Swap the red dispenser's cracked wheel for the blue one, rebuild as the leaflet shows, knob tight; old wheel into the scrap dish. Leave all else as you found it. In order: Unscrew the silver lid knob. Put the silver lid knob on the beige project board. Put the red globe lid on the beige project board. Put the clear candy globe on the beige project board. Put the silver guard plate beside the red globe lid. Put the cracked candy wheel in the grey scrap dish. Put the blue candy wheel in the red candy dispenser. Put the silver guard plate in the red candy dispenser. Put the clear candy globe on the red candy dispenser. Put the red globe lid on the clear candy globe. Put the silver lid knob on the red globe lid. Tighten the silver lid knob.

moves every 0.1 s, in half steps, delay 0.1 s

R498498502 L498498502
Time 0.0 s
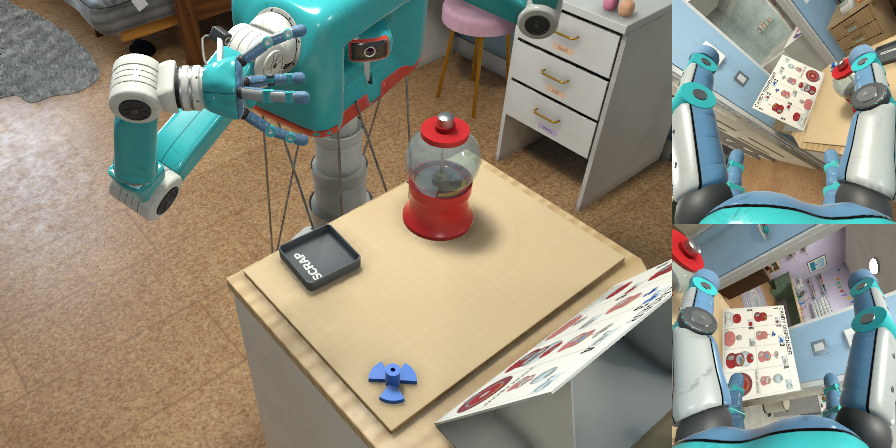C544 R482621442599507507509466407126t500427623i572500623m500572623r428500623e412680467 L584616554471507404404500529126t500573623i573500623m500427623r427500623e614682619

B500500495
R500498500 B500500483
B500500466
R494496502 L496496500 B500499451
B500498441
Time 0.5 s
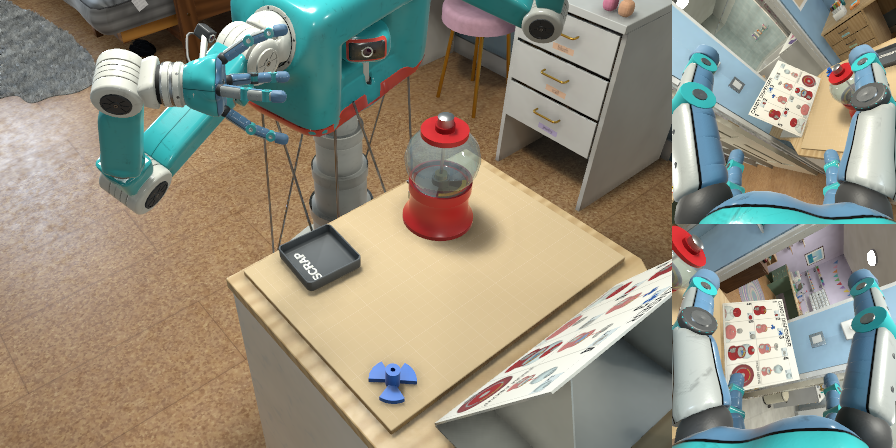C544 R473621443600507500503466406126t500427623i572500623m500572623r428500623e406680471 L582616549465507407406500535126t500573623i573500623m500427623r427500623e616682613

R498498500 L500498498 B500497433
B500495432
B500493437
B501492446
B500490457
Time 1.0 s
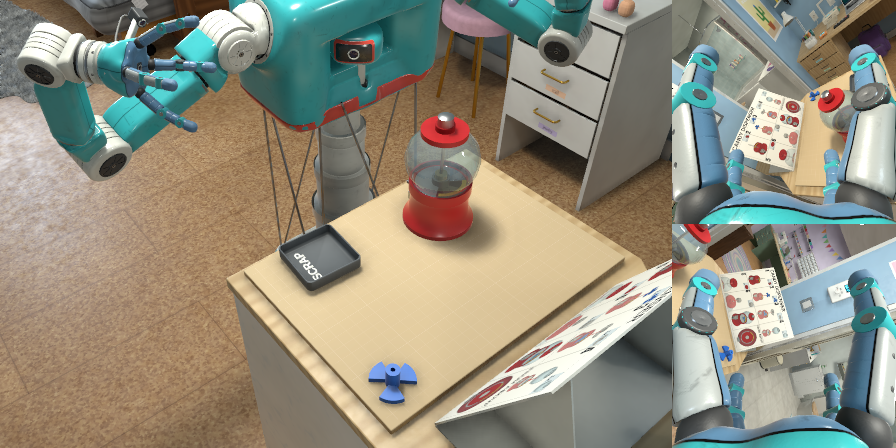C544 R441621453597507477481466408126t500427623i572500623m500572623r428500623e384680495 L572616530444507417417500556126t500573623i573500623m500427623r427500623e620682585

B500489473
R502498502
R504498500 L502498502
hold
hold
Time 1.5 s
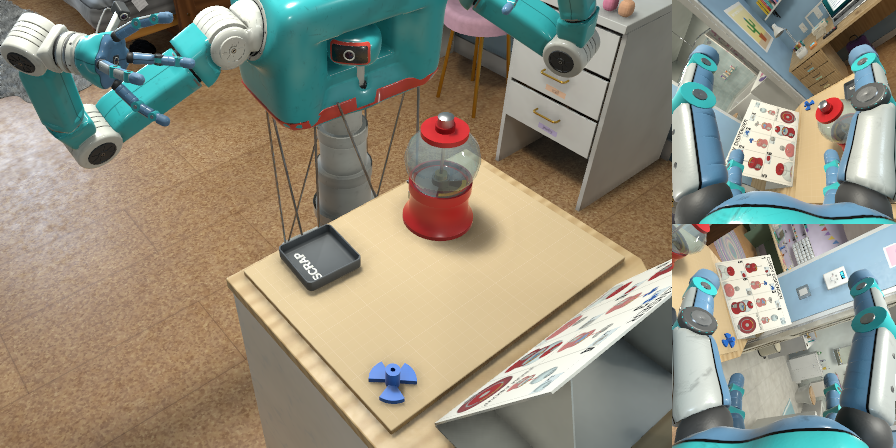C544 R434621457595507470475466410126t500427623i572500623m500572623r428500623e377680506 L569616524439507421421500562126t500573623i573500623m500427623r427500623e620682574

hold
R498498500
hold
hold
B500500500
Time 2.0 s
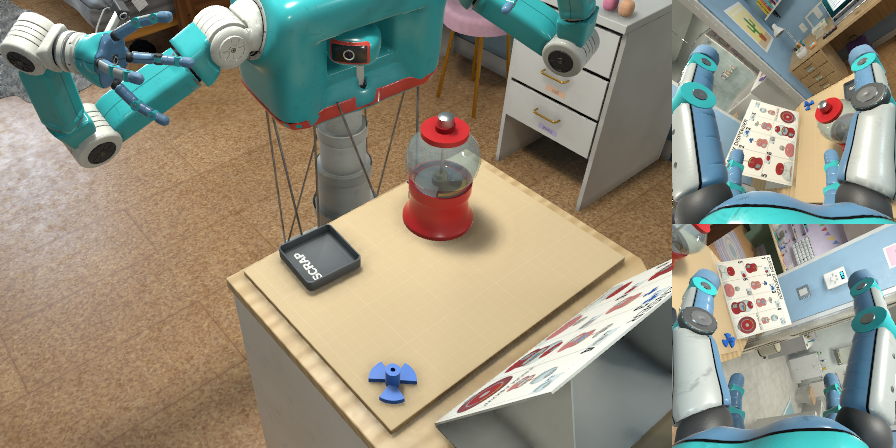C544 R433621457595507470475466410126t500427623i572500623m500572623r428500623e377680506 L569616525439507421421500562126t500573623i573500623m500427623r427500623e620682575

Re509506491
Re526516474
R500498500e536520462
Re539518460
Re541514460
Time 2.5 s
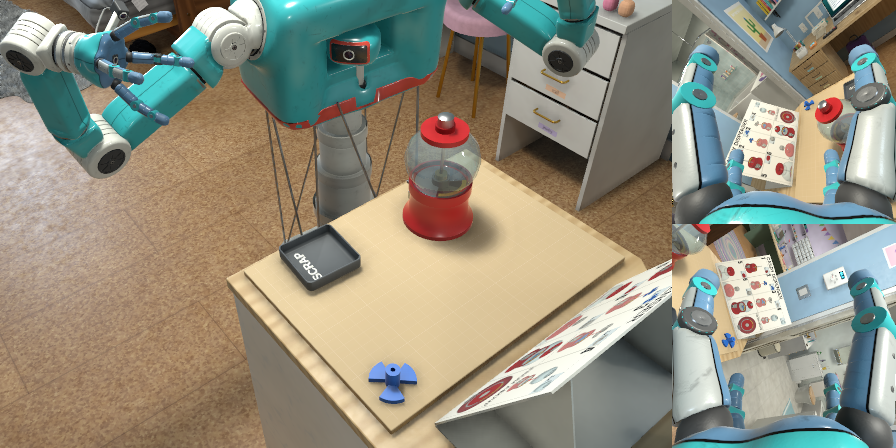C544 R433621457595507471475466410126t500427623i572500623m500572623r428500623e381683501 L569616525439507421421500562126t500573623i573500623m500427623r427500623e620682575

R498496502e543512461
Rt500502500i498500500m500498500r502500500e542508463
R506498494510502501500t500511500i489500500m500489500r511500500e526498474
R519498485522502503500t500512500i488500500m500488500r512500500
R534500474536504506500t500511499i489500499m500489499r511500499
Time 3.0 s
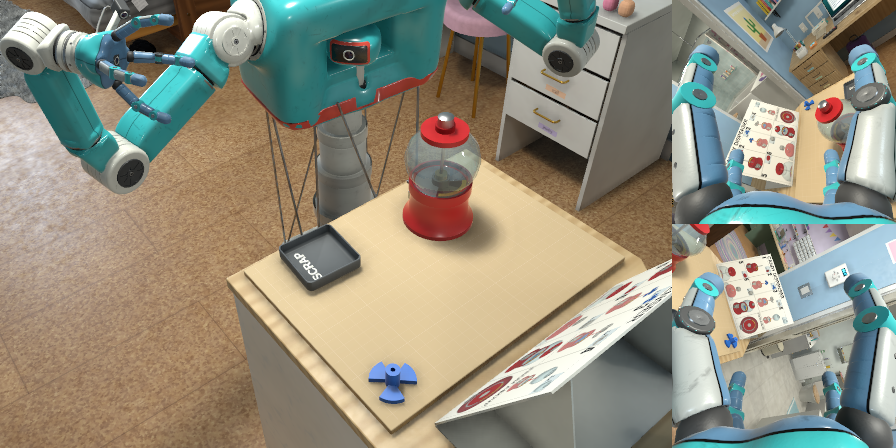C544 R435622456595509470474471408119t500434624i566500624m500566624r434500624e391685491 L569616525439507421421500561126t500573623i573500623m500427623r427500623e620682575

R546498465548508509500t500507499i490500499m500490499r510500499
R563498460558512510500t500506500i489500500m500489500r511500500
R579498457566516510500t500505500i488500500m500488500r512500500
R593496458569522510500t500505500i488500500m500488500r512500500
R602496464567526510500t500506500i488500500m500488500r512500500
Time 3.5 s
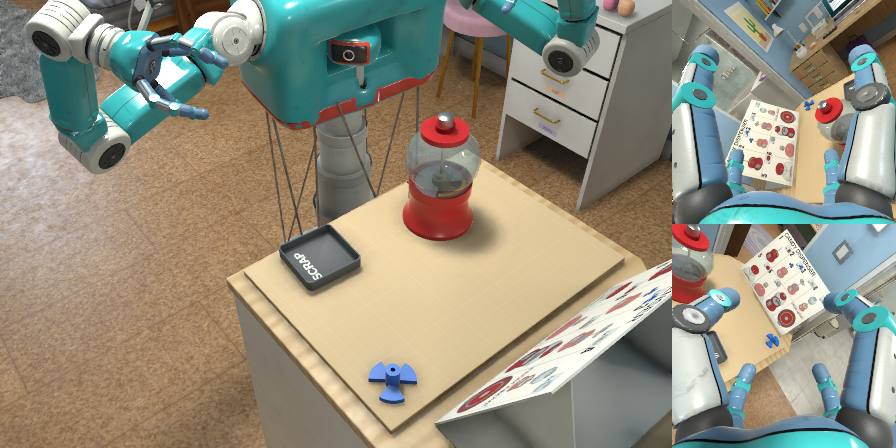C544 R452622445590533472465518408091t500445623i549500623m500549623r451500623e387671488 L569616525439507421421500561126t500573623i573500623m500427623r427500623e620682575

R598498474560526510500t500508500i488500500m500488500r512500500e507398480
R587500483552524509500t500509500i488500500m500488500r512500500e519412479
R581500491546524507500t500509500i489500500m500489500r511500500e534428474 Le498500508
R582500499542526507500t500510500i495500500m500495500r505500500e546442467
R586506503544528509500t500512500i496500500m500496500r504500500e556456461
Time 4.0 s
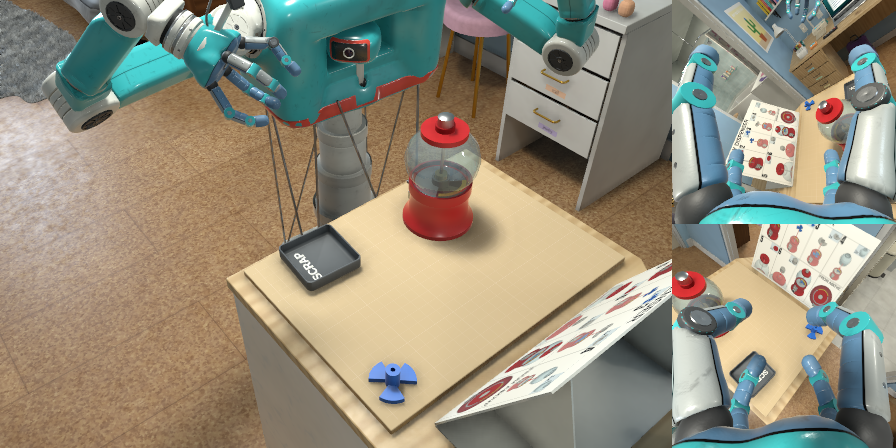C544 R477624439580555476443555439062t500457623i533500623m500533623r467500623e390645482 L569616525439507421421500561126t500573623i573500623m500427623r427500623e620681575

R592504508546532509500t500507500i497500499m500497499r503500499
R603510520549538511500t500513497i478500493m500478493r522500493
R608516531551544513500t500504500i499500500m500499500r501500500
R610520539551548515500t500513496i484500494m500484494r516500494
R601524546549552517500t500498502i510500503m500510503r490500503
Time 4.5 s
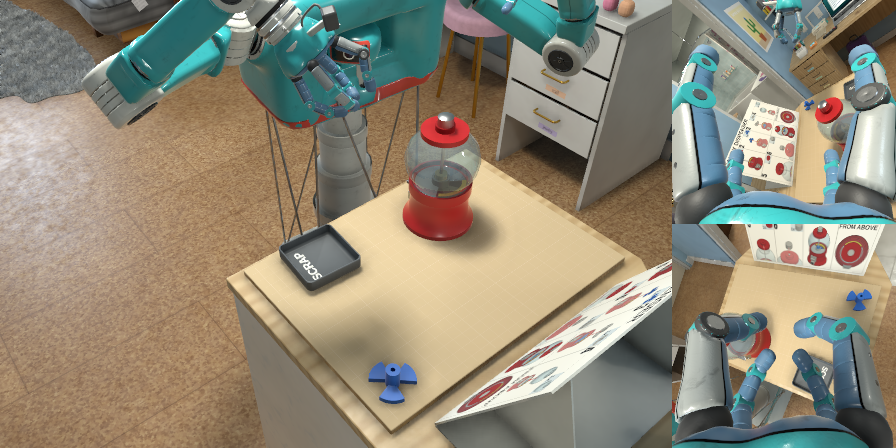C544 R504628444563575480423563491037t500471622i522500621m500522621r478500621e413635469 L569616525439507421421500561126t500573623i573500623m500427623r427500623e620682575

R591526552547556517500t500497501
R583528557543558517500
R572528561541560519500
R562528562537562520500
R552526565533564522500e575464517
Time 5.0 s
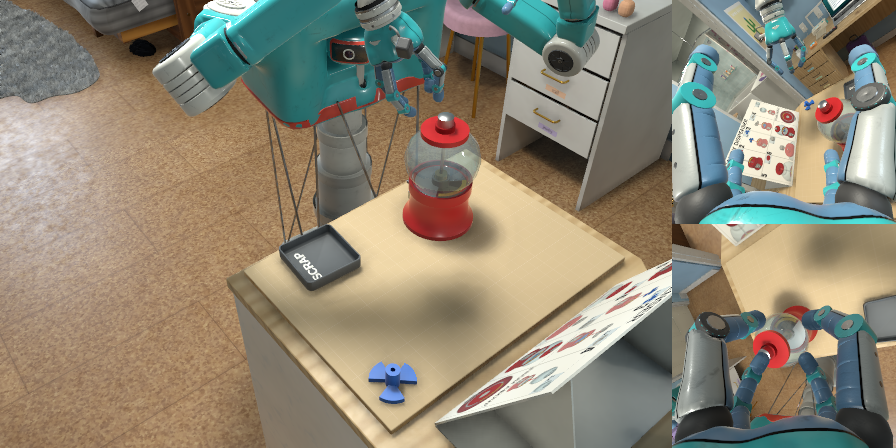C544 R527637459539591488427538556047t500470623i530500623m500530623r470500623e443627465 L569616525439507421421500561126t500573623i573500623m500427623r427500623e620682575

R542526565531564522500e563456522
R534522562527566522500e556450528
R526518558523564523500e552450531
R519514551517558521500e548466527
R513510543511548519500e539472524
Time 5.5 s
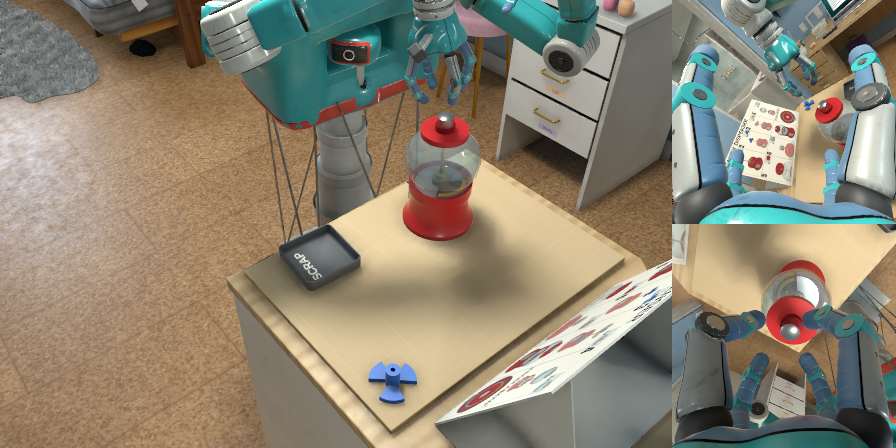C544 R537644475511599496469507595048t500469623i530500623m500530623r470500623e461615471 L569616525439507421421500561126t500573623i573500623m500427623r427500623e620682575

R506506532507536514500e527474522
R503502522505524510500e517484515
R501500512504512504500
hold
R498496500500500500500
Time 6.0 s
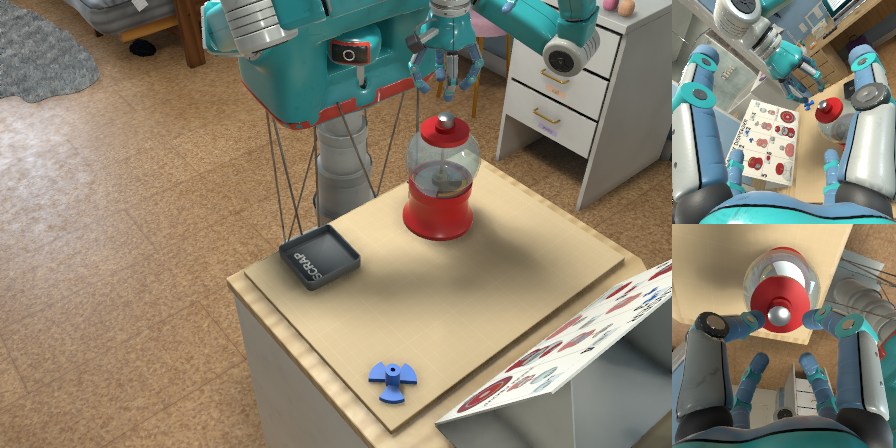C544 R538646481500600500493500600048t500469623i530500623m500530623r470500623e468610476 L569616525439507421421500562126t500573623i573500623m500427623r427500623e620682575

hold
R500498502
R502506502t500504500i495500500m500495500r505500500
R504524502
R506542502t500504500i495500500m500495500r505500500
